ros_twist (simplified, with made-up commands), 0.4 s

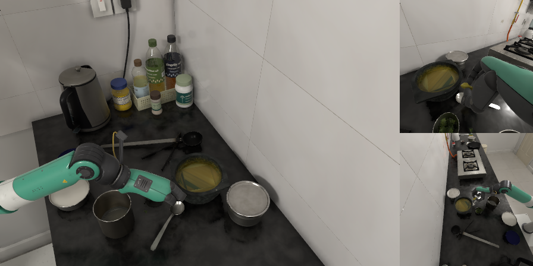R 688 -203 94, 41 20 -89, 56 -83 7, 1, tips 24 44 133, 27 75 135, 9 55 81. Camera 517 -720 848, 34 65 -69, 89 -45 1

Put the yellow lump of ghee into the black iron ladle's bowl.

twist: {linear: {x: -0.001, y: 0.000, z: 0.006}, angular: {x: 0.02, y: -0.01, z: 0.00}}
gripper: {position: 0.000}
thumb: {thumb_x: 0.000, thumb_y: -0.002, thumb_z: 0.003}
index: {index_x: 0.000, index_y: 0.000, index_z: 0.000}
middle: {middle_x: 0.000, middle_y: 0.000, middle_z: 0.013}
